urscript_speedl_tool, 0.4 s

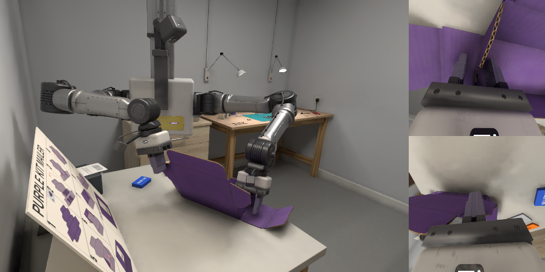R -120 299 649, 27 95 -17, -81 32 49, 0. L 155 417 647, -15 95 -26, -86 0 52, 40. Base. Camera 437, 1 29 96, 100 -4 0

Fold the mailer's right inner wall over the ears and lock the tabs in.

speedl(in_tool([-0.113, -0.010, -0.029, 0.00, 0.00, 0.00]), a=5) # right
rq_move(255) # right
speedl(in_tool([0.000, 0.000, 0.000, 0.00, 0.00, 0.00]), a=5) # left
rq_move(146) # left
set_base([0.000, 0.000, 0.000])
